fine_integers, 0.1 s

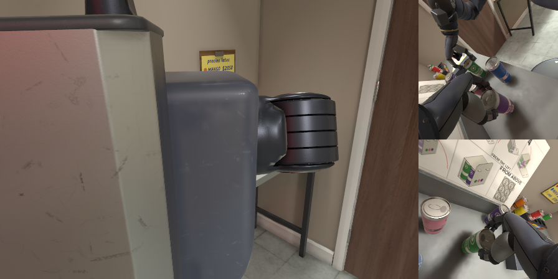R 464 6 936, 0 0 -100, 96 29 0, 46, tips 15 16 124, 24 77 126, 6 77 125, -10 41 61, -21 40 55. L 356 203 935, 0 0 -100, -26 97 0, 45, tips 15 -16 124, 24 -76 125, 6 -77 125, -10 -40 60, -21 -39 54. Base. Camera -269 -86 1254, 94 -4 -33, -6 -100 -3
46397,598,93550,-18724,-25193,15,4630,1487,1562,12429,2369,7712,12556,581,7673,12537,-977,4120,6085,-2121,4019,5520,35647,20328,93548,4037,-31114,-55,4539,1506,-1587,12438,2396,-7585,12521,625,-7667,12502,-969,-3977,5981,-2114,-3925,5380,0,0,0

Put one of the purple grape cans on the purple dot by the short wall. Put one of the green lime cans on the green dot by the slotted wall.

46418,615,95636,-18740,-25202,-46,3137,1687,3462,12130,2269,6712,12456,581,6773,12337,-977,4120,5985,-2121,4019,5420,35667,20340,95533,4050,-31141,-38,3082,1706,-4387,11738,2196,-6085,12221,625,-6167,12102,-973,-4081,5755,-2105,-4017,5246,1,0,0
